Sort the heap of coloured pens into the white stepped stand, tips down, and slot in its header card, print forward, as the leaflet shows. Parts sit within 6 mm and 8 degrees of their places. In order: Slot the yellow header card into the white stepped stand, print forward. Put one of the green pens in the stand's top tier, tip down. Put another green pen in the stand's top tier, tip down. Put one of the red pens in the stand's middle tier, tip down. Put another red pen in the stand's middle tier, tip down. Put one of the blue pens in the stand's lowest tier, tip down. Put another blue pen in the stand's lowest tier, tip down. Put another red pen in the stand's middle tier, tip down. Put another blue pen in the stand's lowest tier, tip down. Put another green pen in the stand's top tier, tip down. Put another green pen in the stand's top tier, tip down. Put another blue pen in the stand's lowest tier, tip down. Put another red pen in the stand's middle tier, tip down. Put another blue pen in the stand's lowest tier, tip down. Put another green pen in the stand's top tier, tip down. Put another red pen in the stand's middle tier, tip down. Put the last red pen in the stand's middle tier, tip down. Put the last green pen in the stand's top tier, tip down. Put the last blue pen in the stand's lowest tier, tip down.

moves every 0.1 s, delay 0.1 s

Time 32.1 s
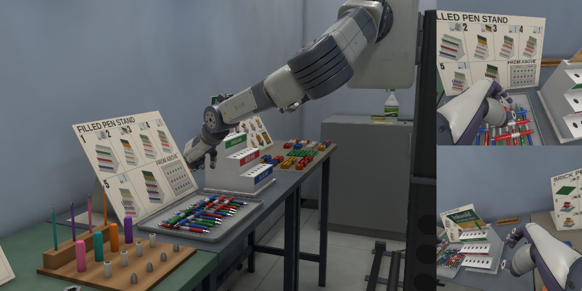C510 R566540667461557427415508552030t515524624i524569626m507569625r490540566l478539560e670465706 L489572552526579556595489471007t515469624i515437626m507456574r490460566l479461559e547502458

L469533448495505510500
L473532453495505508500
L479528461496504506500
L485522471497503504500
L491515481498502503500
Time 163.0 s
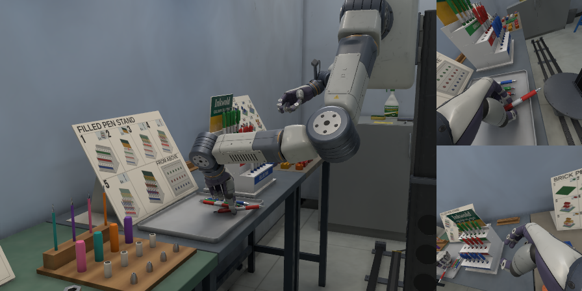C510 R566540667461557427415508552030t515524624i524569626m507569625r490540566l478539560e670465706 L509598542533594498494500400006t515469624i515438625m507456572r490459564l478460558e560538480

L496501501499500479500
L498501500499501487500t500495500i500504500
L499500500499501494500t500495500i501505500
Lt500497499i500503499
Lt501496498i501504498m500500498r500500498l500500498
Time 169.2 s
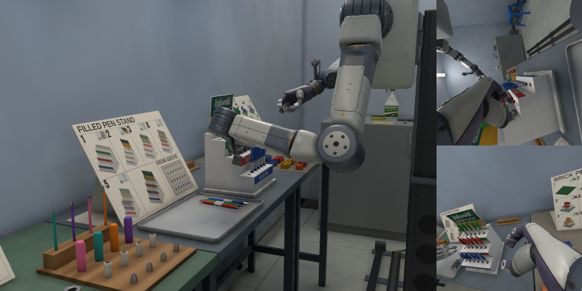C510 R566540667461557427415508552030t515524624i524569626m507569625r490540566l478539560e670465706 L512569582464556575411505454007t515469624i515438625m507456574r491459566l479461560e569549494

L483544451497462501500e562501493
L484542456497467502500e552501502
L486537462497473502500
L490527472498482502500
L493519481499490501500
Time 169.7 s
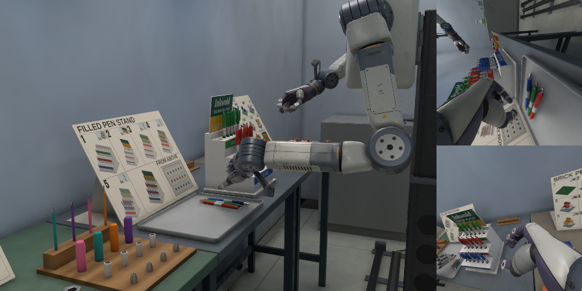C510 R566540667461557427415508552030t515524624i524569626m507569625r490540566l478539560e670465706 L503588559430558543448501414007t515469624i515438625m507456574r491459566l479461560e595549490

L496510491500495500500
L498504497500498500500
hold
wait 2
L500501500500501500500
L500507500500504500500
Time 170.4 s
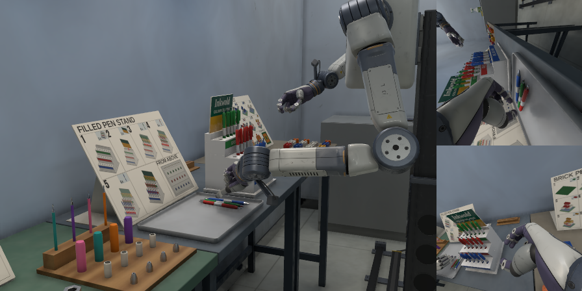C510 R566540667461557427415508552030t515524624i524569626m507569625r490540566l478539560e670465706 L501592555428558538454500411007t515469624i515438625m507456574r491459566l479461560e598549491

L500513500500506500500
L500516500500505500500
L500515499
L499511498
L498508496t500496500i500504500
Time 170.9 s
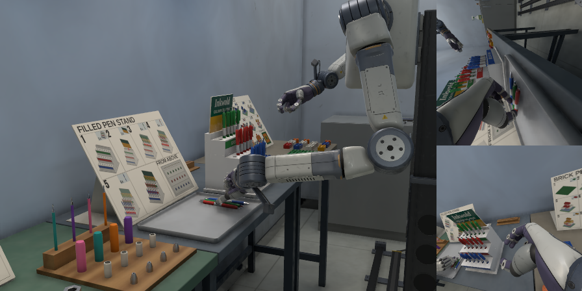C510 R566540667461557427415508552030t515524624i524569626m507569625r490540566l478539560e670465706 L502597555430558542448500414007t515469624i515438625m507456574r491459566l479461560e596550492

L497506495
L497505496i501505500
Lt500497500i501505500
L500502499t500497500i501505500
Lt500501500i500501499
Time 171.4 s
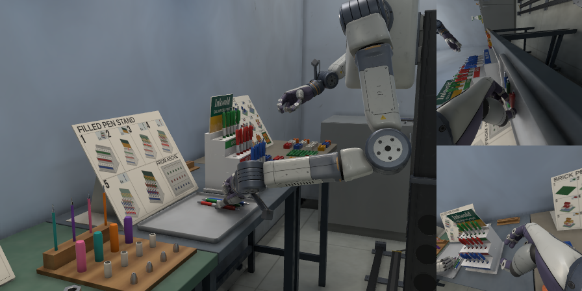C510 R566540667461557427415508552030t515524624i524569626m507569625r490540566l478539560e670465706 L500600554430557543448500414002t515466624i516442626m507456574r491459566l479461560e594550492

L500502499t501497499i501505498m500500499r500500499l500500499
Lm500500497r499500497l500500498
Ll500500497
Lt500497499i501505499m500500497r500500497
L500501499m500500497l500499498
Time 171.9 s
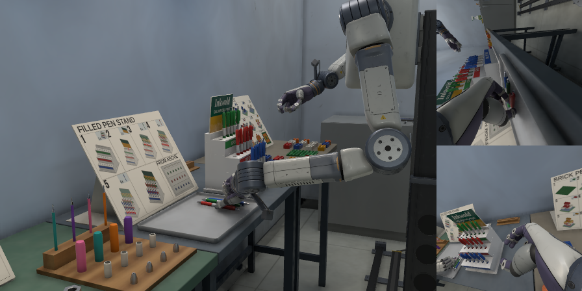C510 R566540667461557427415508552030t515524624i524569626m507569625r490540566l478539560e670465706 L500600554430557543448500414001t515465624i516442625m507456572r490459563l479461558e594550492

L500500499t500498500i501504499
L500496500500499499500m500500499
L500490500501498499500
L501483502505495498500i500502499m500500501
L503477505510491495500e516502508
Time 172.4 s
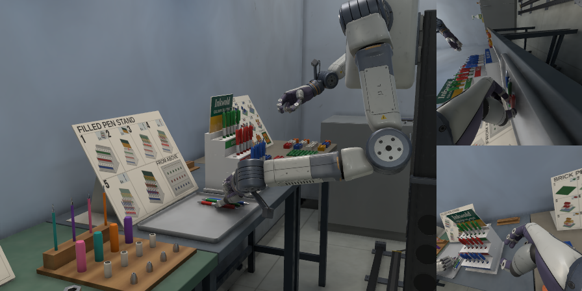C510 R566540667461557427415508552030t515524624i524569626m507569625r490540566l478539560e670465706 L500598554430558542449501414001t515466624i516443625m507456569r490459562l478460556e595550491

L505474509516485492500
L506473512522479489500e529502517
L506474514525475488500e530497508
L506475515527474487500e529494501
L506476515527473487500e527493501
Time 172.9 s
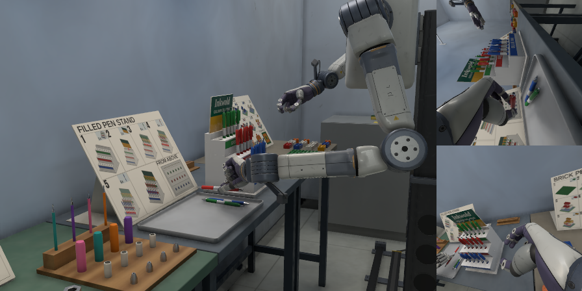C510 R566540667461557427415508552030t515524624i524569626m507569625r490540566l478539560e670465706 L502586558427557538477532408001t515466624i516443625m507456570r490459562l478460556e606550496

L506476515528473486500e527493504
L506475515527474486500e523493503
L507475517526474484500e518495503
L505474519524475481500e504495492
L504473521523476478500e484497479
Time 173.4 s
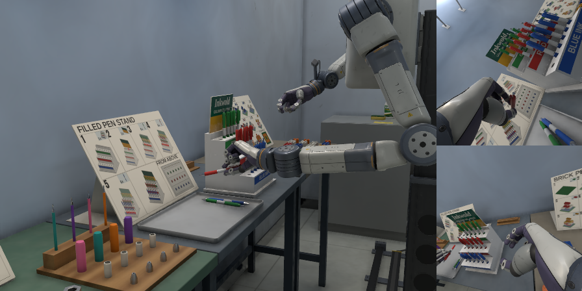C510 R566540667461557427415508552030t515524624i524569626m507569625r490540566l478539560e670465706 L505574565426560531527569433001t515466624i516443625m507456570r490459562l478460556e617547496

L504473521522476476500e474501483
L504475521522476475500e479508503
L505475522521477474500e488514526
L505475523521478474500e486518536
L505474524521478473500e477519539
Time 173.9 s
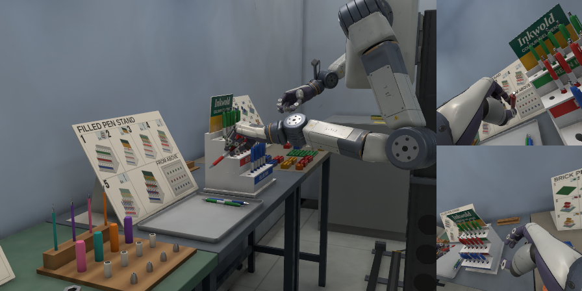C510 R566540667461557427415508552030t515524624i524569626m507569625r490540566l478539560e670465706 L508562575442575530574565481001t515466624i516443625m507456570r490459562l478460556e609549494

L504475522521478474500e470518542
L503476522521478474500e466515546
L504480522520479475500e465512548
L504485523518481478500e465507544
L504492523514484482500e468504536
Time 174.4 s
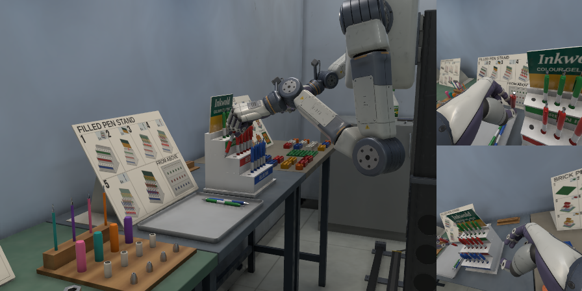C510 R566540667461557427415508552030t515524624i524569626m507569625r490540566l478539560e670465706 L511550587464583543592525530001t515466624i516443625m507456570r490459562l478460556e596556515

L503498520510488487500e474501526
L501501515506492492500e482500516
L500503509503496496500e490499507
hold
hold
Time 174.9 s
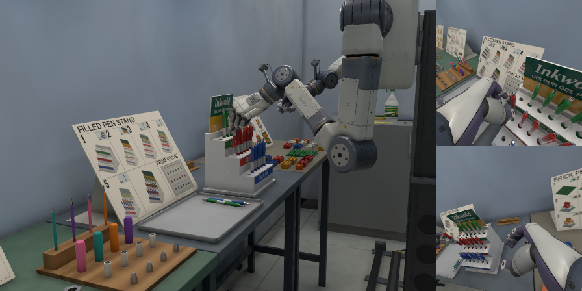C510 R566540667461557427415508552030t515524624i524569626m507569625r490540566l478539560e670465706 L513549597472582550587500549001t515466624i516443625m507456570r490459562l478460556e585557527

hold
L500503499499499499500e496500499
L500506497498498498500e493500497
L500508498499498498500e491500494
L499509499e492499490
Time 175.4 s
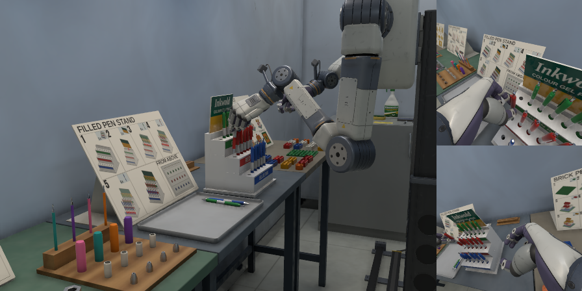C510 R566540667461557427415508552030t515524624i524569626m507569625r490540566l478539560e670465706 L513550596473583549587499550001t515466624i516443625m507456570r490459562l478460556e584557526

L500512500e489498485
L500516500499500499500e486497482
L500521501498500499500e483497483
L498523501496500498500e483497486
L499523501e490498489
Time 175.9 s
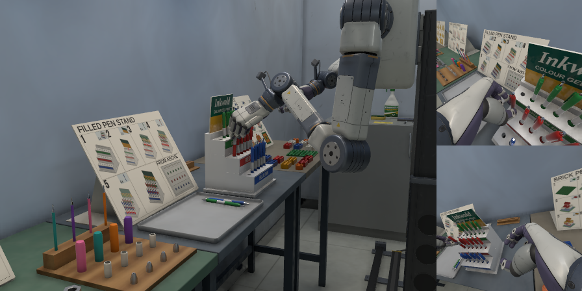C510 R566540667461557427415508552030t515524624i524569626m507569625r490540566l478539560e670465706 L513557596473584548586499551001t515466624i516443625m507456570r490459562l478460556e578556519

L500518501i500502500e498499492
L501512500t500499500i500501500
L500506500t500501500i500499500
Lt500504500i500497500
Lt500506500i499494500
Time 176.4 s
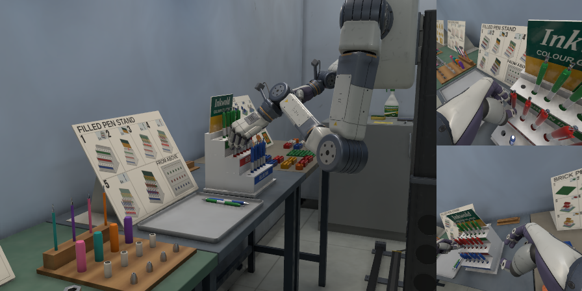C510 R566540667461557427415508552030t515524624i524569626m507569625r490540566l478539560e670465706 L513564596474585545586499551001t515466625i516443626m507456570r490459562l478460556e576556516

L500500500m500500501r500500501l500500501
Lt500502500i499496500m500500502r500500502l500500502
hold
L501498498t500498500i500501500m500500502r500500502l500500502
L503495495t500498500i500501500r500500502
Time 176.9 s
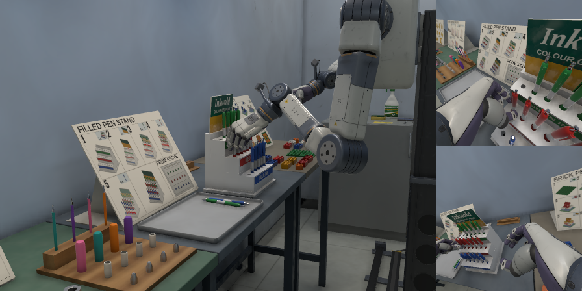C510 R566540667461557427415508552030t515524624i524569626m507569625r490540566l478539560e670465706 L513565596475585545586499551010t515471625i515437626m507456572r490459563l478460557e576556516

L504493490499503502500m499500502
L505491485496507504500r500500502
L504493481493514507500m500501501l501501501
L501498480489521511500
L498504481486527514500e480478442
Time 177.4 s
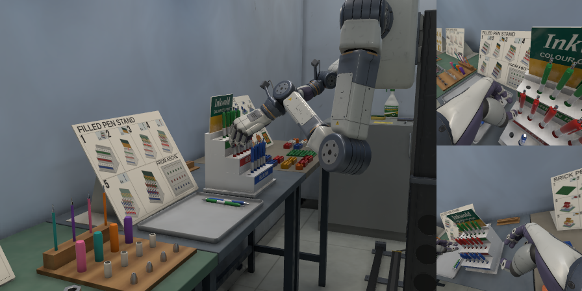C510 R566540667461557427415508552030t515524624i524569626m507569625r490540566l478539560e670465706 L514561591474586544590506542007t515469625i515438626m506456574r490459566l478460559e575554508

L496508483484530516500e474470439
L494510484484532517500
L494511484484533517500
L494512484483534517500
L494511484483534517500
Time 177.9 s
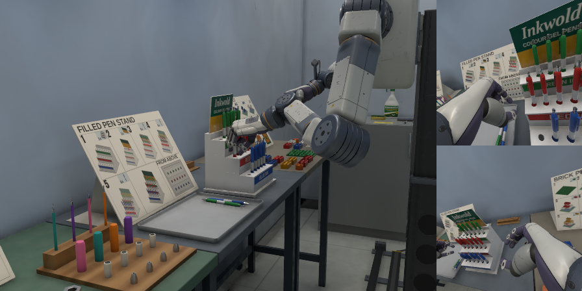C510 R566540667461557427415508552030t515524624i524569626m507569625r490540566l478539560e670465706 L512565582470589534593535490007t515469625i515438626m507457574r490459566l479461560e564540481

L494511484484533517500
L494513484483533518500
L494514485483531519500e482463478
L495515486483530521500
L496517488483529522500
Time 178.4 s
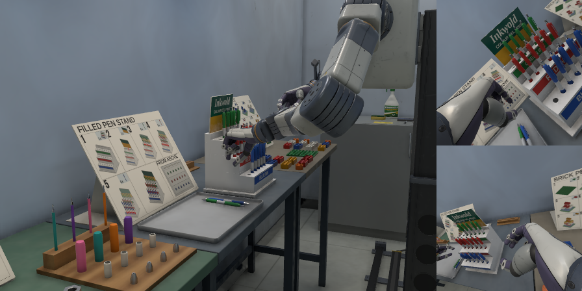C510 R566540667461557427415508552030t515524624i524569626m507569625r490540566l478539560e670465706 L509571574460588527557547433007t515469625i515438626m507457574r490459566l479461560e554520465

L497520490483529523500
L497521491483528525500
L497521490483527525500
L497521489483526525500
L496521489484526524500
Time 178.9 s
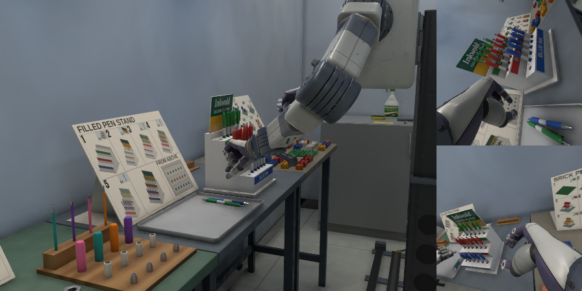C510 R566540667461557427415508552030t515524624i524569626m507569625r490540566l478539560e670465706 L507580569439575527500534406007t515469625i515438626m507457574r490459566l479461560e552514461

L497521489486523521500
L496520487488518516500e544533504
L497517486490514512500
L497514487493510509500
L496510489495507506500
